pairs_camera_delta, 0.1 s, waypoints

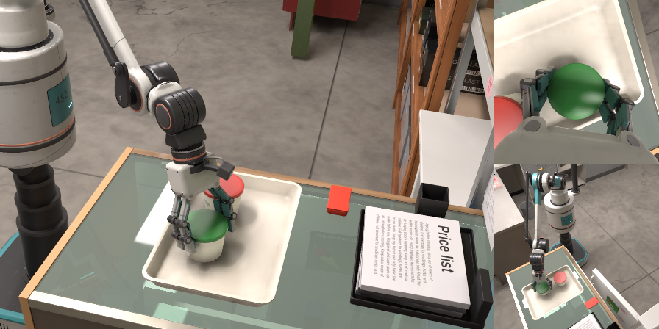R -80 135 1165, 17 92 35, -74 35 -57, 88. Camera 1771, 5 -81 -58

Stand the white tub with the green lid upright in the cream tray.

position x=+0 y=+0 z=+0 rotation rx=+0.1 ry=+0.5 rz=+0.1 grip=+22
